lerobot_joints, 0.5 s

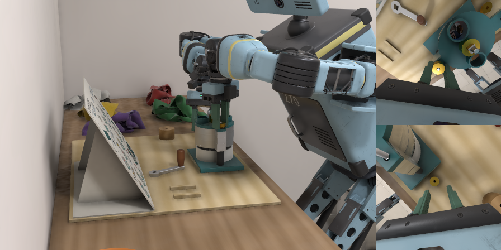R joints 128 52 -102 138 78 -66 -143, 396 -138 74, 21 27 -94, 78 -63 -1, 41. L joints 129 31 -87 114 100 -94 -158, 428 95 149, 0 1 -100, -89 -46 0, 27. Torso joints 371. Base. Camera 1023 1486 536, -33 -91 -25, -94 34 -1
{"right_j1.pos": 127.9, "right_j2.pos": 51.9, "right_j3.pos": -101.6, "right_j4.pos": 137.7, "right_j5.pos": 77.8, "right_j6.pos": -66.3, "right_j7.pos": -142.6, "right_grip.pos": 38, "left_j1.pos": 129.0, "left_j2.pos": 30.5, "left_j3.pos": -86.9, "left_j4.pos": 114.3, "left_j5.pos": 100.4, "left_j6.pos": -94.2, "left_j7.pos": -158.1, "left_grip.pos": 24, "t1.pos": 370.6, "forward.pos": 0.0, "left.pos": 0.0, "turn_left.pos": 0.0}

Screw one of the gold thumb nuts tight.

{"right_j1.pos": 127.9, "right_j2.pos": 51.9, "right_j3.pos": -101.6, "right_j4.pos": 137.7, "right_j5.pos": 77.8, "right_j6.pos": -66.3, "right_j7.pos": -142.6, "right_grip.pos": 38, "left_j1.pos": 128.9, "left_j2.pos": 30.5, "left_j3.pos": -86.9, "left_j4.pos": 113.9, "left_j5.pos": 100.6, "left_j6.pos": -94.1, "left_j7.pos": -156.5, "left_grip.pos": 35, "t1.pos": 370.6, "forward.pos": 0.1, "left.pos": 0.2, "turn_left.pos": 0.0}
